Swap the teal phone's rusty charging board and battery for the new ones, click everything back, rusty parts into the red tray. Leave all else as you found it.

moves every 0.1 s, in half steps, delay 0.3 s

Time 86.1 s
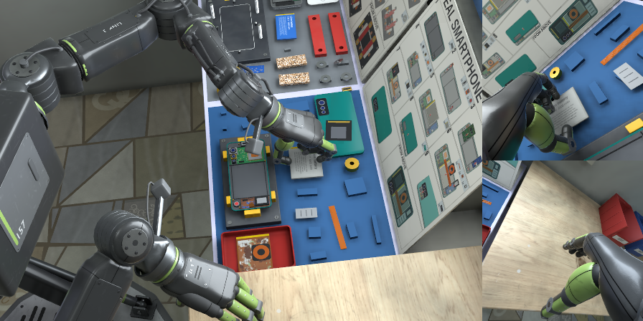C552 R464774391500600499598500480096t515488623i521606624m504606625r487607622l472604602e398756336 L499816487500600500400500500030t516484608i516422609m506457574r490460566l478461560e436771553

Lt500500499i500502500m500500501
Lt501495498i501507498m500500497r500499498l500499498
Lt501500499i500499500m500500501r500500501l500500501
Lt500502500r500500501l500500501
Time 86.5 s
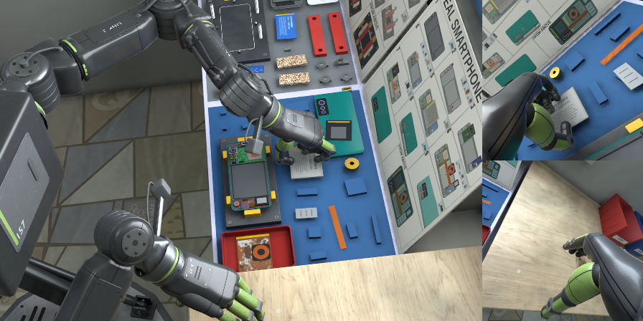C552 R464774391500600499598500480096t515488623i521606624m504606625r487607622l472604602e398756336 L499816487500600500400500500023t516480607i517427607m507457574r490460565l479461559e436771553

Lt500503501m500500502
hold
L498496500
L498494500
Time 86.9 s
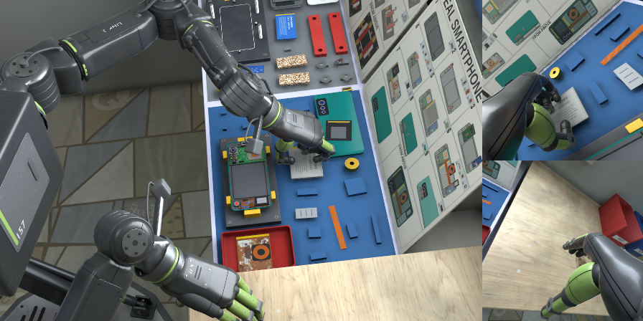C552 R464774391500600499598500480096t515488623i521606624m504606625r487607622l472604602e398756336 L499816487500600500400500500021t516478606i517428607m506457574r490460566l479461559e436771553

L498492498
L498490498
L498484498
L498480498
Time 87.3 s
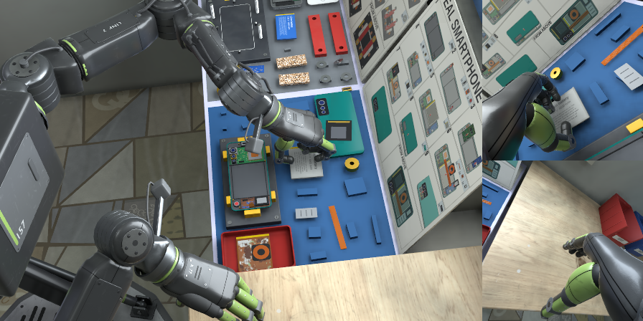C552 R464774391500600499598500480096t515488623i521606624m504606625r487607622l472604602e398756336 L499815487500600500400500500023t516480606i517427607m506457574r490460566l479461560e436771553

hold
L498496498
hold
hold
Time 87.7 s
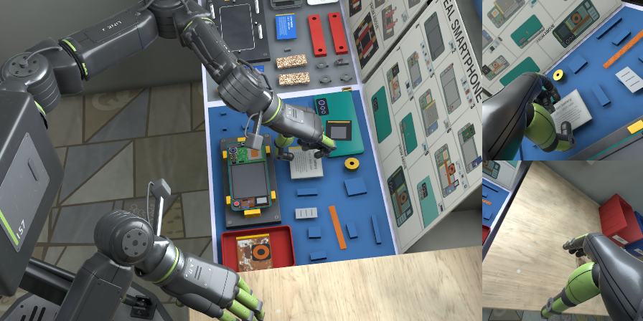C552 R464774391500600499598500480096t515488623i521606624m504606625r487607622l472604602e398756336 L499812487500600500400500500023t516480606i517427607m506457574r490460566l479461560e436770553

L498500498t499509506i499489509
L498502496t498510508i498489509
Lt499508506
Lt499504503
hold
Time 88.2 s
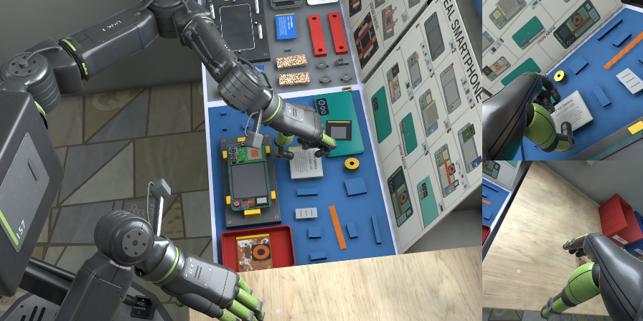C552 R464774391500600499598500480096t515488623i521606624m504606625r487607622l472604602e398756336 L499812487500600500400500500027t516482608i516424611m506457574r490460566l479461560e436770553

Lt500501501
L498500500
L498508500
L498516498
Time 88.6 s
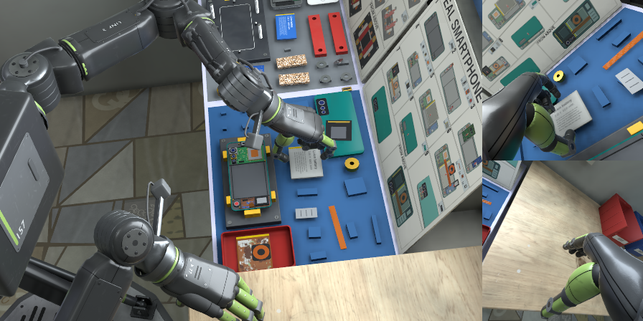C552 R464774391500600499598500480096t515488623i521606624m504606625r487607622l472604602e398756336 L499812487500600500400500500039t515491615i515416616m506457574r490460566l479461560e436770553

L498516498e494502508
L498512498
hold
hold
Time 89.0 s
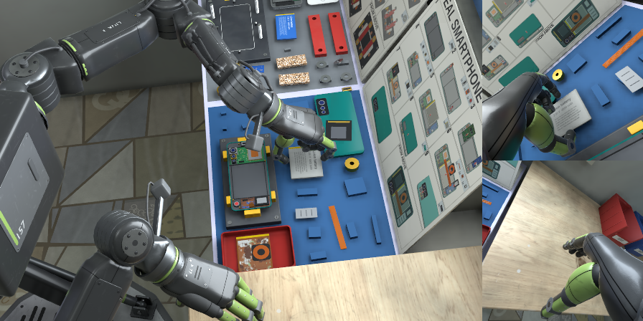C552 R464774391500600499598500480096t515488623i521606624m504606625r487607622l472604602e398756336 L500814487500600500400500500040t515491615i515416616m506457574r490460566l479461560e436771553

hold
Lt500496496
Lt501491495i501501500
L498502498t500496501i501505500m500500499r500500499l500500499
Lt500498503i501506500m500500497r500500498l500500498
Lt500498501i501507498r500500497l501500497
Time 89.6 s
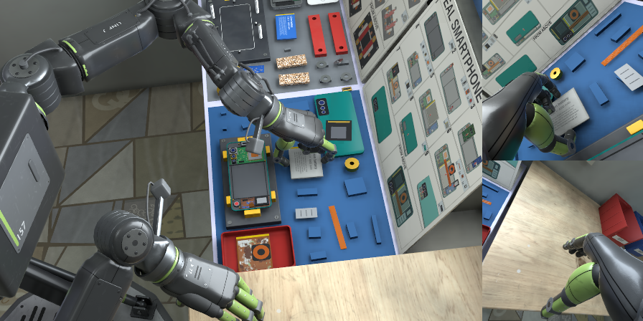C552 R464774391500600499598500480096t515488623i521606624m504606625r487607622l472604602e399756336 L500815487500600500400500500039t515490614i515416616m506457574r490460566l479461560e436770553

L496504498i500505498m500500497
Lr500499498l500499498
Lt500497500i500505499m500500498r500499498
Lt500496500m500500498l500499499
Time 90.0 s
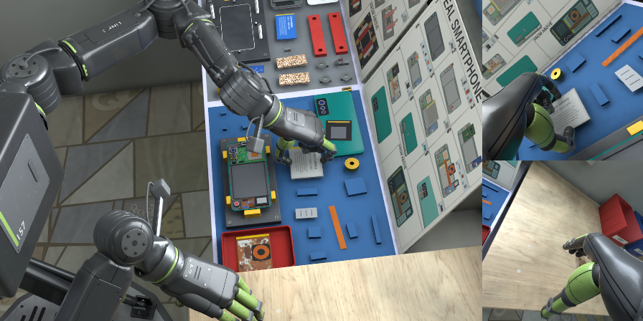C552 R464774391500600499598500480096t515488623i521606624m504606625r487607622l472604602e399756336 L500815487500600500400500500033t515486614i515419616m506457572r490460564l479461558e436770553

Lt501495499i501507498m500500498r500499498l500500499
hold
L496500498t500493499i501509498m500499498r499499498l500500498
L496494498
L498490498t500491499i501510498m500500498r500500498l500499498
L498488498t500490498i501510498m500500498
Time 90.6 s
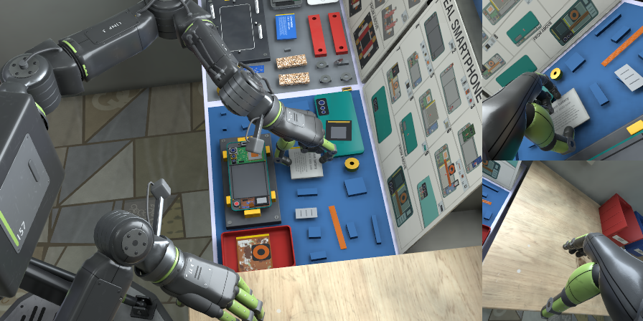C552 R464774391500600499598500480096t515488623i521606624m504606625r487607622l472604602e399756336 L500815487500600500400500500033t515486613i515419614m506456568r490458560l478460555e436770553

L498484498t500489497i501511497m500500498
L498480498t501488497i502512497r500499499l501499499
L498486498
Lt501487498i502513497m500499498r500499498
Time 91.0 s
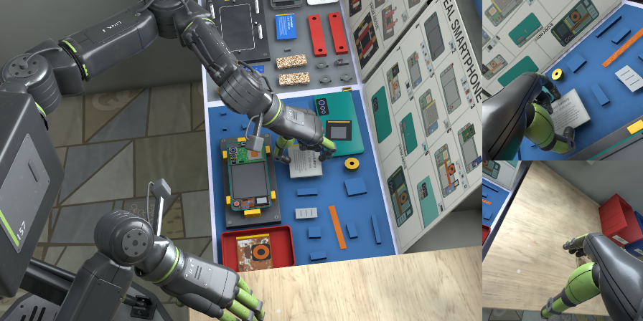C552 R464774391500600499598500480096t515488623i521606624m504606625r487607622l472604602e399756336 L499814487500600500400500500034t515486613i515420614m506456565r490458558l478459553e436770553

hold
L498498498
L498496498
L494480496
L486462493
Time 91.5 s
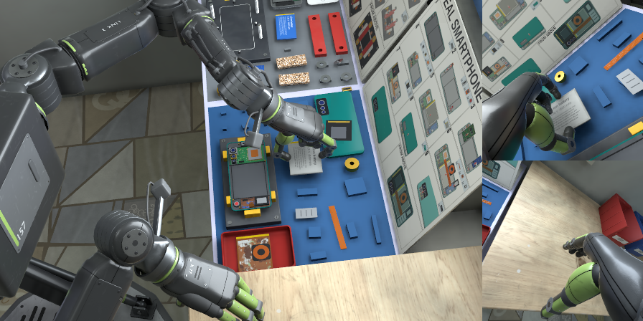C552 R464774391500600499598500480096t515488623i521606624m504606625r487607622l472604602e399756336 L500811487500600500400500500034t516486613i516420614m506455563r490457556l479458552e436769553

L463460482500498500500
L439470473
L422484465500498500500
L418496464500496500500e500494500
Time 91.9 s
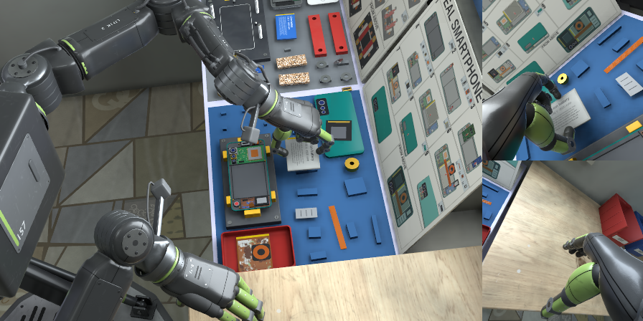C552 R464774391499600499598500480096t515488623i521606624m504606625r487607622l472604602e399756336 L498806486500600500400500500034t516486613i516420614m506455563r490457556l479458552e436767553

L420508466e502494496
L431516469e504506494
L451524478e502514496
L473526487500498502500
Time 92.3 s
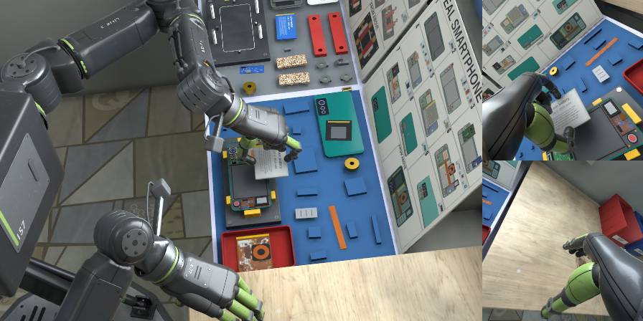C552 R464774391500600499598500480096t515488623i521606624m504606625r487607622l472604602e398756336 L481803479501600500400501497034t516486613i516420614m506455563r490457556l479458552e437765552

L488518495
hold
hold
hold
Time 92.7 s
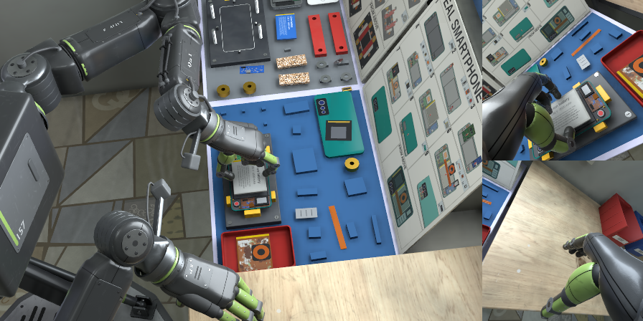C552 R464774391499600499598500480096t515488623i521606624m504606625r487607622l472604602e399756336 L472808476500600500400500496034t516486613i516420614m506455563r490457556l479458552e439767549

L498504498
L500508496
L498510496
L498510498
hold
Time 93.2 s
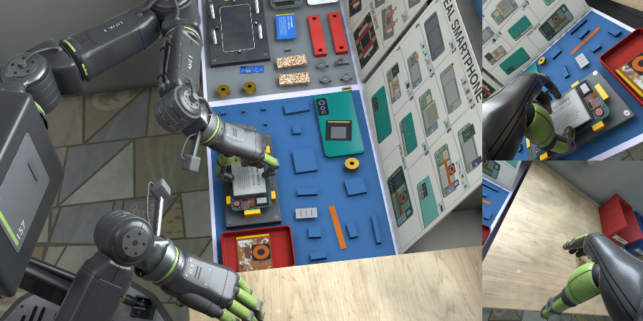C552 R464774391500600499598500480096t515488623i521606624m504606625r487607622l472604602e399756336 L472809475500600500400500496034t516486613i516420614m506455563r490457556l479458552e439767549

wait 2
L498506498
L498508498
L498512498
L498516498
L496520498
L496522500
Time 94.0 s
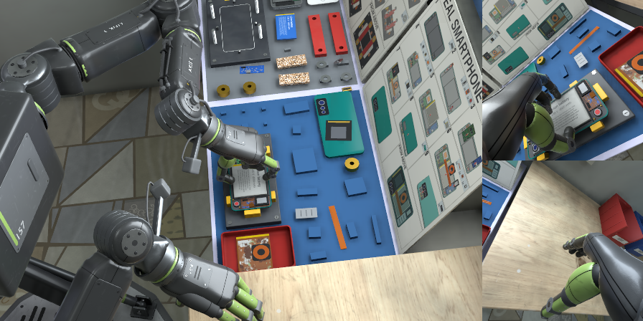C552 R464774391500600499598500480096t515488623i521606624m504606625r487607622l472604602e399756336 L472810475500600500400500496034t516486613i516420614m506455563r490457556l479458552e439768549

hold
hold
L496522498
hold
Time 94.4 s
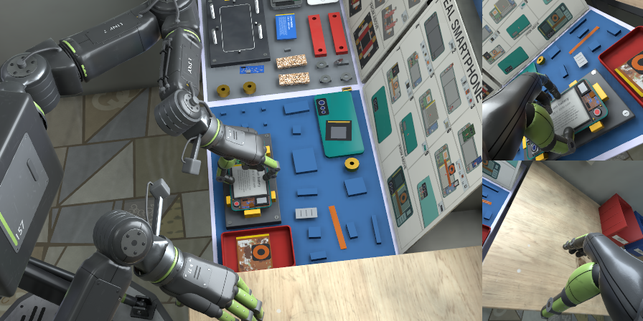C552 R464774391500600499598500480096t515488623i521606624m504606625r487607622l472604602e399756336 L472811475501600499400501496035t515487612i515420614m506455563r490457556l479458552e439769549

L496520498502500502500
hold
Lt501490499i501510498l500500499
L496510498t500497500i500503500l500500499
L496500498t500501501i500499501l500500501
L496496498l500500501
L496496498
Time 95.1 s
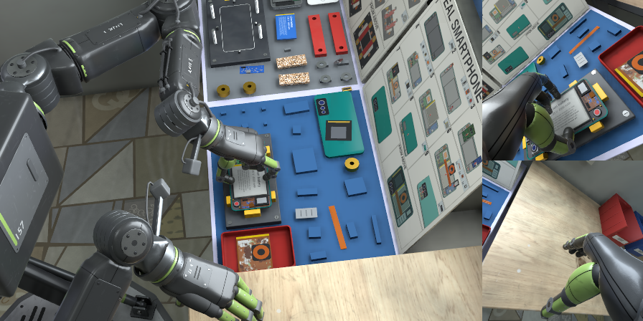C552 R464774391500600499598500480096t515488623i521606624m504606625r487607622l472604602e399756336 L472811475501600500400501496035t515487612i515420613m506455563r490457556l478458551e439769549

L496494498i500500501
L498490498t500501501m500501502r500501502l500500501
L498486498i500499500m500501506r500502504l501502503
L498484498m500502507r500501503l501503504
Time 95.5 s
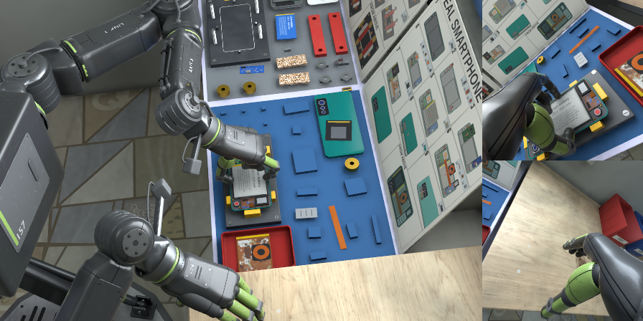C552 R464774391499600499598500480096t515488623i521606624m504606625r487607622l472604602e399756336 L472810475500600500400500496036t515488613i515419614m506455563r490457556l478458552e439768549

Lm500501507r500501506l501502505
L498496498i500499500m500500505
Lr500501505l500500503
Lm500500502r500500502
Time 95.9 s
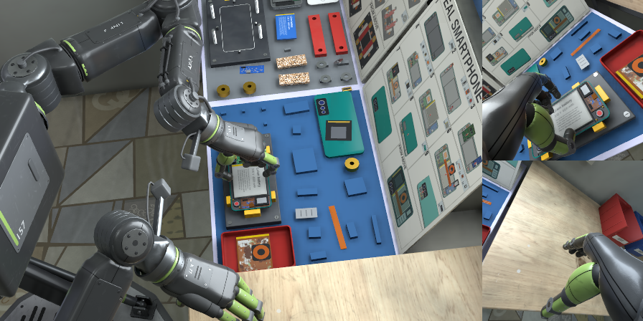C552 R464774391500600499598500480096t515488623i521606624m504606625r487607622l472604602e399756336 L472808475500600500400500496036t515489614i515418615m506457569r490459560l479461555e439767549

L498498494t501496495i501505493r500500502
L501492478498500500500t500496498i500502499l500500501
L504484456494500500500t500495499i500504500m500500499r500500499l500500499
L507484430488498501500t500497496i500503497m500500501r499500500l500500501e522494461
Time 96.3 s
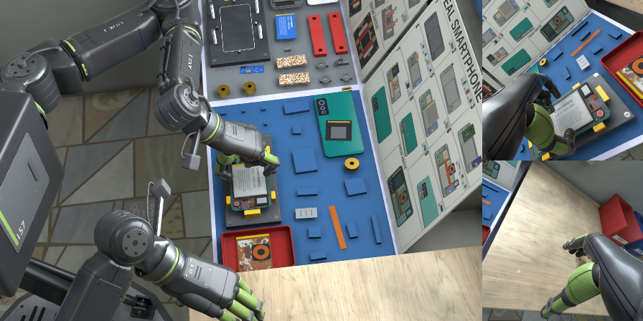C552 R464774391500600499598500480096t515488623i521606624m504606625r487607622l472604602e399756336 L472808475500600500400500496036t515488614i515418614m506457574r490460565l479461559e439767549

L510490409482498499500t501499495i501502495m500500501e526498451
L512498401480498499500t501500496i501501496r500500501
L512508401482498501500t501496499i501504499
L510522409482498501500t500497500i500504499m500500499r500500499l501500499
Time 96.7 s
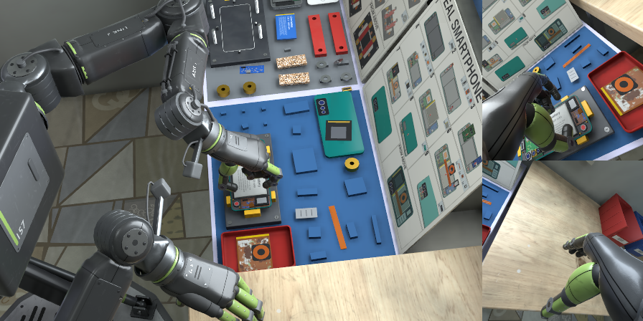C552 R464774391500600499598500480096t515488623i521606624m504606625r487607622l472604602e398756336 L474805463500600493400499495027t515483609i516424610m506457574r490460566l478461559e443766542

L509536424482498499500t501493499i501508498m500500497r500500497l501500497
L504542454486498499500t500501500i500501500m500499500r500501500l501500500
L501540482490498498500t500497499i500504500m500500499r500500499l500500499
L500524496t500501500i499498501m500500501r500500502l500500501
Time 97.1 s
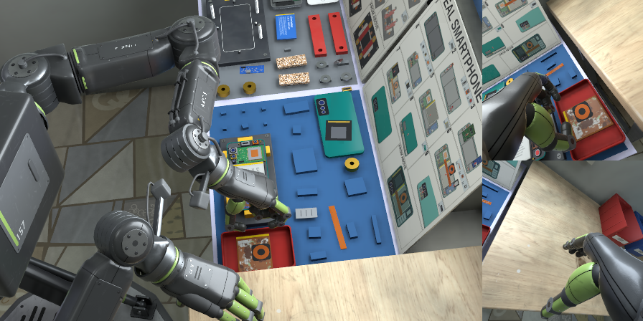C552 R464774391500600499598500480096t515488623i521606624m504606625r487607622l472604602e399756336 L477808442499598480400498494023t516480607i517428607m506457574r490460566l479461559e449769527

L498508498t500499500i500501500r500499500
Lt500501501i499497501m500500501r500500501l500500501
hold
Li500498500
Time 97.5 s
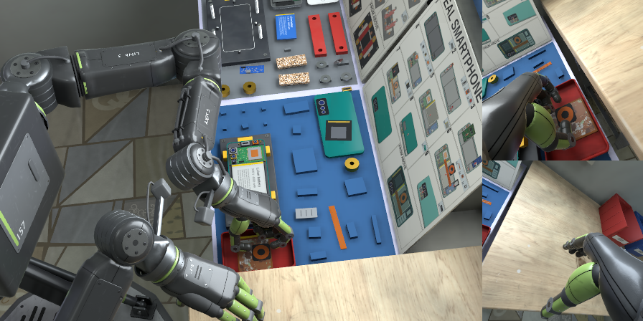C552 R464774392500600499598500480096t515488623i521606624m504606625r487607622l472604602e399756336 L478814438500597474400498493020t516478606i517430607m506457573r490460565l479461559e450775524

L496508498500502500500
L496514498
L496514498
L498512498e497502512
L498508498
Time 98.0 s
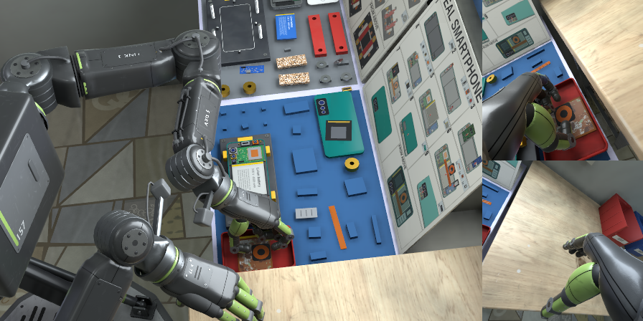C552 R464774391500600499598500480096t515488623i521606624m504606625r487607622l472604602e399756336 L477816438500596474400498494021t516478607i517428607m506456574r490460566l479461559e450776524

hold
hold
Lt501495500i500505500
hold
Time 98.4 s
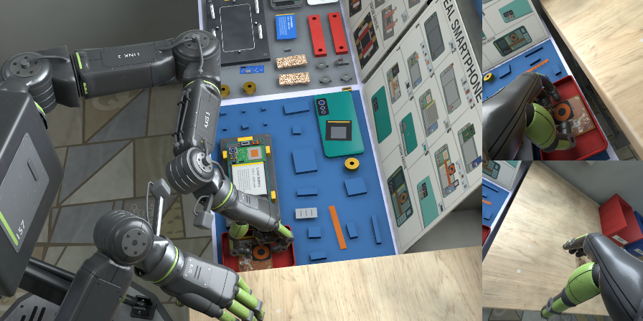C552 R464774391500600499598500480096t515488623i521606624m504606625r487607622l472604602e399756336 L477817438500596474400498494021t516478606i517428607m506456574r490460566l479461559e449776524

Li500502500
Li500499500
Lt499502500i500501500
Lt499501500i500504499m500500499r500500499l500500499
Lt500499499i501505498m500500497r500500497l501500497
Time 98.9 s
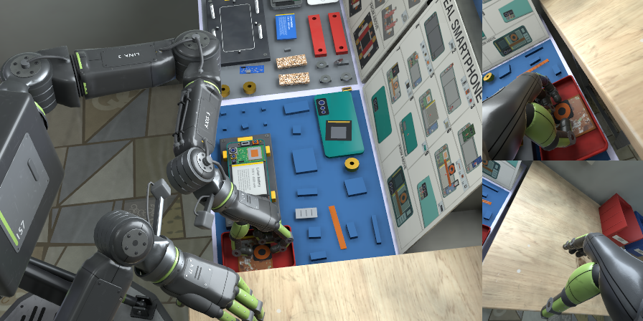C552 R464774391499600499598500480096t515488623i521606624m504606625r487607622l472604602e399756336 L477817438500596474400498494016t517475606i517430608m506456574r490460566l479461559e449776524

hold
Lt500497500i501505499m500500497r500500497l501499497
Lm500500497r500500497
Lm500500497r500500497l500500498
Lm500500497r500500497l500500498
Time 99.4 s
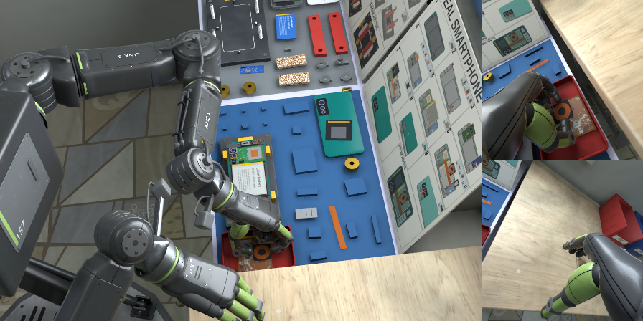C552 R464774391500600499598500480096t515488623i521606624m504606625r487607622l472604602e399756336 L477817438500596474400498494017t517475606i517431607m506456572r490460563l479461557e449776524

hold
Lm500500497r500499498l500499498
hold
L496500498
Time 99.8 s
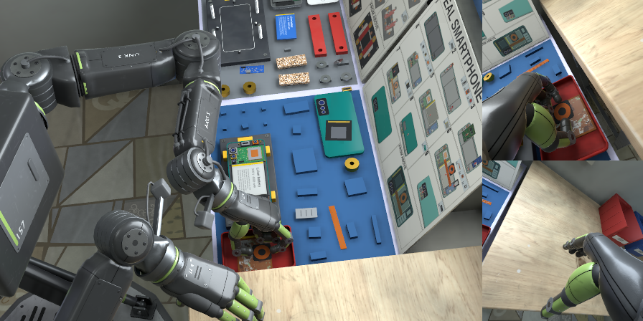C552 R464774391500600499598500480096t515488623i521606624m504606625r487607622l472604602e399756336 L477817438500596474400498494016t517475606i517431608m506456567r490460560l479460554e449776524

L496496498m500499499r499499499l500499500
L496492498
L498488498t500498499i500503499
L498486498i500502499m500500502r500500501l501501501
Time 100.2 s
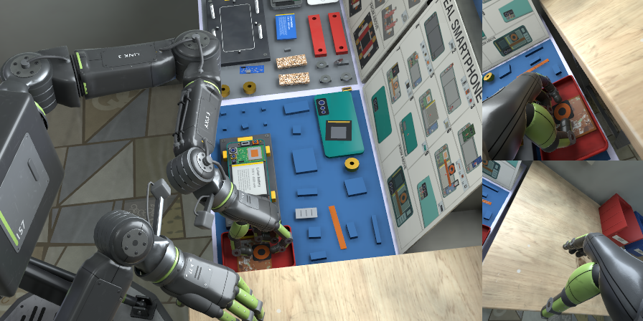C552 R464774391500600499598500480096t515488623i521606624m504606625r487607622l472604602e399756336 L477817438500596474400498494016t517475606i517431608m506456565r490459558l479459552e449776524

L498482498r500500502
L498484498m500501503l501501502
Lt500499499
hold
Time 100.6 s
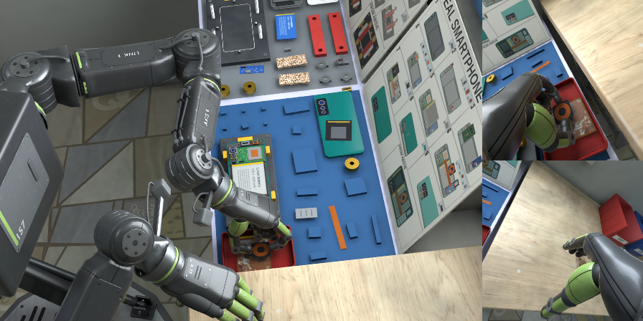C552 R464774391500600499598500480096t515488623i521606624m504606625r487607622l472604602e399756336 L477815438500596474400498494016t517475606i517432608m506456565r490459558l479459553e450775524

hold
L496480508
L497464524
L496468552500502500500
L494482580e468490590
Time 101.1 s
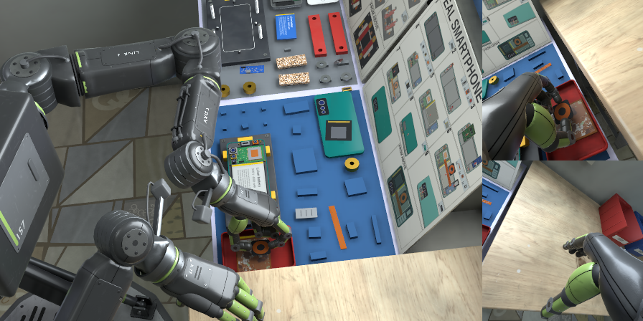C552 R464774391500600499598500480096t515488623i521606624m504606625r487607622l472604602e399756336 L477813438500596474400498494016t517475606i517432608m506456568r490459560l479460554e450774524

L492492594e455494606
L492498596
L494504592502502500500
L494512584
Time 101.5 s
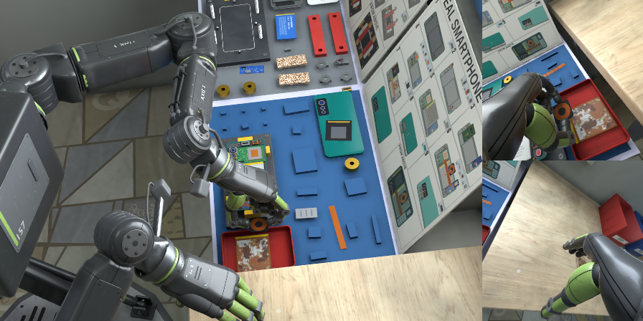C552 R464774391500600499598500480096t515488623i521606624m504606625r487607622l472604602e399756336 L477807449500596474400498495016t517475606i517432608m506456568r490459560l479460554e446771535

L495512564
L496512540
L497508518
hold
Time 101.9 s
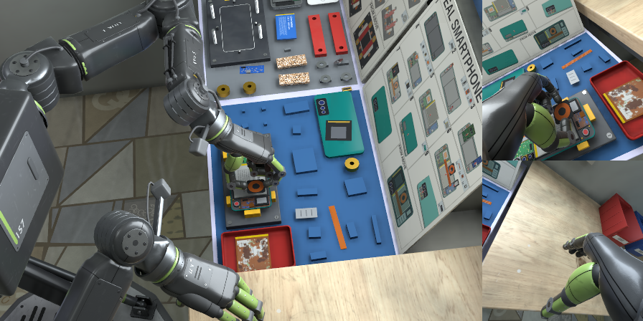C552 R464774392499600499598500480096t515488623i521606624m504606625r487607622l472604602e398756335 L476808470500597474400498496016t517475606i517432608m506456568r490459560l479460554e435771555

hold
hold
L498502498500498500500
L496506498500494500500
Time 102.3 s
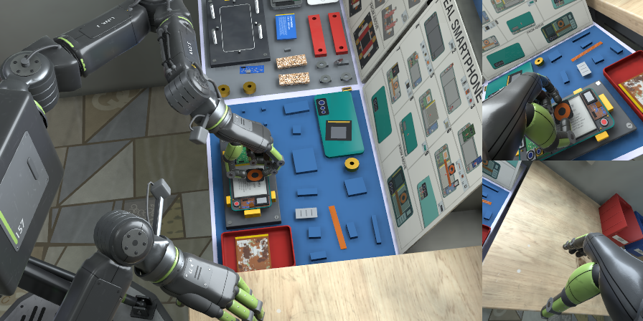C552 R464774391500600499598500480096t515488623i521606624m504606625r487607622l472604602e398756335 L475810476499597474400498496016t517475606i517432608m506456568r490459560l479460554e430772560

L496508498
L498508498
hold
hold
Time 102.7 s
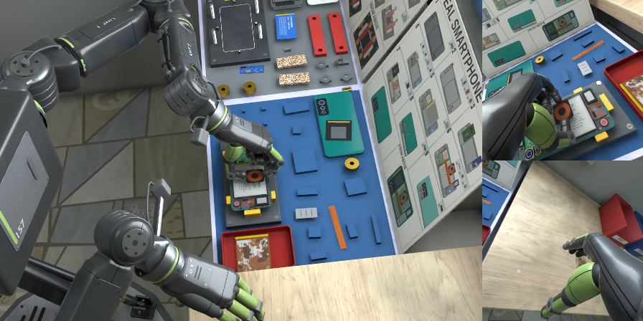C552 R464774391500600499598500480096t515488623i521606624m504606625r487607622l472604602e398756335 L475811476500597474400498493016t517475606i517432608m506456568r490459560l479460554e430772559

Lt500498500i501504499r500500501
hold
hold
Lt500499500i500502499m500500502r500500501l500500501
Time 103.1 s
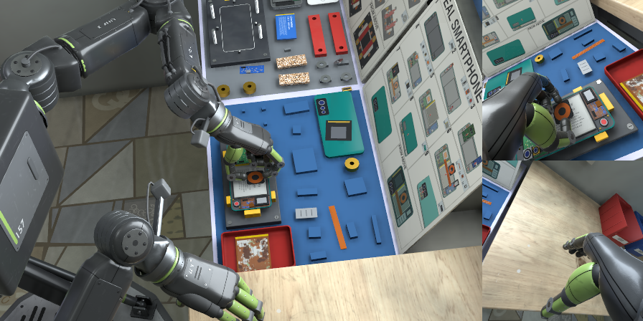C552 R464774391500600499598500480096t515488623i521606624m504606625r487607622l472604602e398756335 L475811476500597474400498493016t517475606i517432608m506456568r490459560l479460554e431773559

Lt499502499i499498499m500500505r500500502l500500503
Lt499503500i499496499m500500506r500499503
Lr500500503
Li500497500l500500502
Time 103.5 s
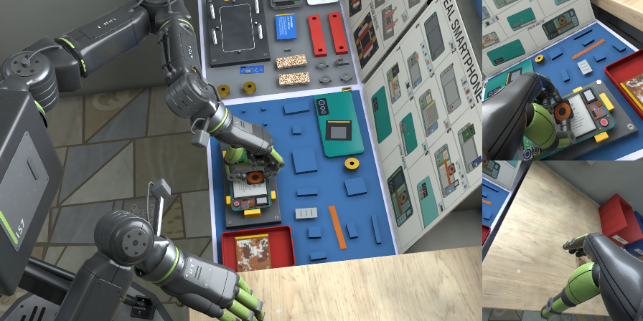C552 R464774391500600499598500480096t515488623i521606624m504606625r487607622l472604602e398756335 L475811476500597474400498493016t517475607i517432608m506457569r490459561l479460555e431773559

Lt500501500
Lr500501501
L498498496l500501501
L498494496i500501500r500501501
L500490498502500500500l501501500
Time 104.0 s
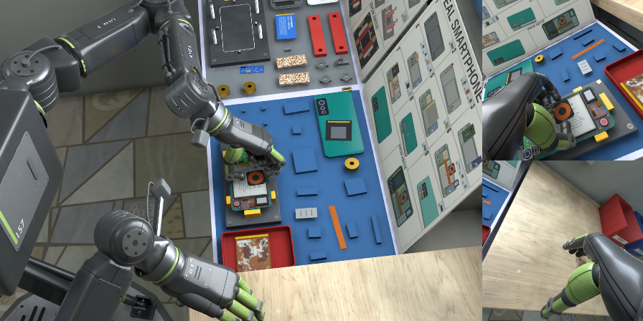C552 R464774391500600499598500480096t515488623i521606624m504606625r487607622l472604602e398756335 L475811476500597474400498493021t516478607i517427607m506457574r490459565l478460559e430773559

L510492498514500497500l501500500
L522496497528500495500
L526498497534500494500e532484460
L524500497534500494500
